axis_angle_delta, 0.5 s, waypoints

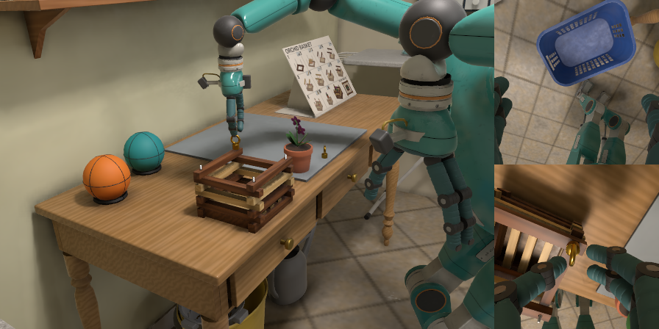R 603 -91 175, 0 -1 -100, -3 -100 1, 19, tips 0 -19 145, 12 18 146, -12 18 147. L 310 424 219, 0 -1 -100, 56 -83 1, 126, tips 0 75 145, 12 -74 147, -12 -74 147. Base. Camera 477 954 514, 9 -92 -39, -100 -7 -5

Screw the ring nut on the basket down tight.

right position: 0.3 0.3 0.0; rotation: 0.00 0.01 1.00 68.5; gripper: 2.0; thumb: 0.0 0.0 0.1; index: 0.0 -0.1 0.1; middle: 0.0 0.0 0.0
left position: 0.0 0.0 0.0; rotation: 0.30 0.93 -0.21 0.1
